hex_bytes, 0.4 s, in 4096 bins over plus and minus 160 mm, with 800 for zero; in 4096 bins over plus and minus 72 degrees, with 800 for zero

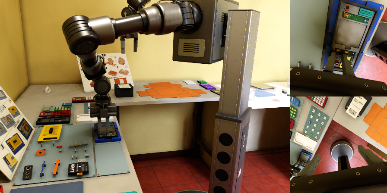R -90 141 1510, 0 100 0, 54 0 84, 110. L -176 450 1038, 0 100 0, 97 0 22, 20. Base. Camera 476, 0 27 96, 100 -2 0

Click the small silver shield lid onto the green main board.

8008008008008008000007CD8067CA800800800D1E800800800
